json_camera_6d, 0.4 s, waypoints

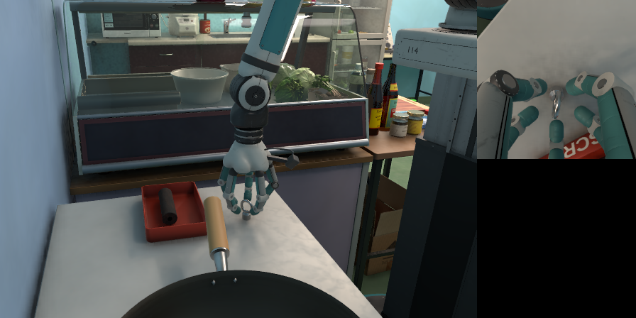R 18 97 912, -2 92 38, -98 6 -20, 45, tips 0 -31 146, 29 -9 146, 18 25 147, -18 24 146, -29 -9 146. Base. Camera 480, 2 -92 -38
{"arm": {"position": [0.018, 0.097, 0.912], "rotation": [0.210, 0.379, -0.901, -0.977, 0.064, -0.201], "gripper": 0.045, "thumb": [0.000, -0.031, 0.146], "index": [0.029, -0.009, 0.146], "middle": [0.018, 0.025, 0.147], "ring": [-0.018, 0.024, 0.146], "little": [-0.029, -0.009, 0.146]}, "base": [0.000, 0.000, 0.000]}

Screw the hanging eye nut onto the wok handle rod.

{"arm": {"position": [0.018, 0.110, 0.917], "rotation": [0.210, 0.379, -0.901, -0.977, 0.062, -0.202], "gripper": 0.045, "thumb": [0.000, -0.031, 0.146], "index": [0.030, -0.009, 0.146], "middle": [0.018, 0.025, 0.147], "ring": [-0.018, 0.025, 0.146], "little": [-0.029, -0.009, 0.146]}, "base": [0.000, 0.000, 0.000]}
